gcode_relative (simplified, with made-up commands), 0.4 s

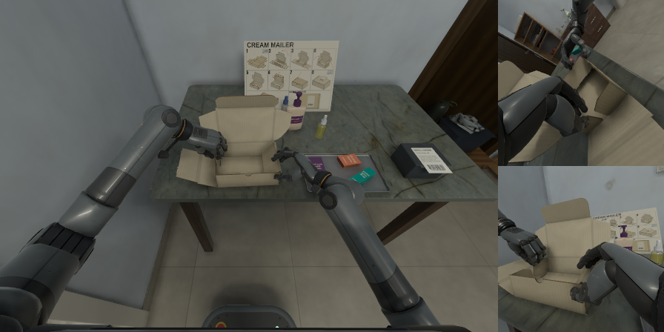R 543 -93 822, 24 76 -60, 92 1 38, 49, tips 17 22 123, 27 80 124, 6 95 124, -16 86 120. L 602 116 823, 26 -12 -96, 2 99 -12, 6, tips 17 -32 122, 24 -54 123, 6 -55 124, -13 -57 120. Base. Head 0 50. Camera 122 0 1333, 65 0 -76, 0 -100 0

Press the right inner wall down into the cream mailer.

T1 G91 G1 X0.2 Y-0.2 Z-0.4 A0.0 B0.0 C0.0 S49.2
T1 M100 (thumb) -0.1 -4.3 0.2
T1 M100 (index) 0.1 1.5 0.1
T1 M100 (middle) 0.0 1.4 -0.8
T2 G91 G1 X-23.0 Y35.6 Z37.2 A-7.6 B4.0 C5.6 S17.9
T2 M100 (thumb) 0.0 -1.0 0.9
T2 M100 (index) 0.3 -3.6 1.4
T2 M100 (middle) 0.0 -3.7 0.5
T2 M100 (ring) -0.2 -2.8 1.0
